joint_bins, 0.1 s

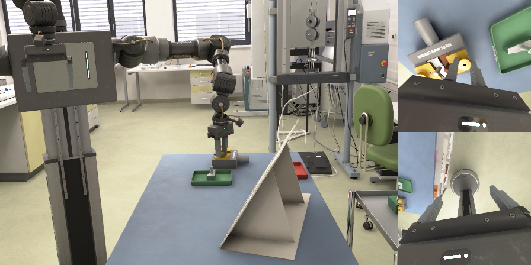R joints 153 7 -126 124 -34 39 -154, 379 -80 413, 0 0 -100, 0 -100 0, 110. L joints 37 91 -69 117 -60 -14 -45, 275 548 66, 0 0 -100, 38 -93 0, 26. Torso joints 847. Base. Camera 1673 -184 562, -88 40 -25, 42 90 -4

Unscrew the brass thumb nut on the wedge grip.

128 128 128 128 128 128 128 255 127 128 129 128 128 128 170 0 128 128 128 128
